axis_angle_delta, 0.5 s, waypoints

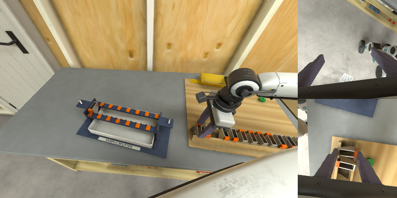R 310 -306 77, 4 8 -100, 90 -44 0, 51. L 180 450 235, 0 0 -100, 29 -96 0, 128. Base. Head -17 48. Camera 145 -23 539, 63 -20 -75, -30 -96 0

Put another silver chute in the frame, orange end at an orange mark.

right position: 1.1 2.1 8.5; rotation: 0.46 0.22 -0.86 0.3; gripper: 4.1
left position: 0.0 0.0 0.0
base: 0.0 0.0 0.0
head: 0.1 0.0
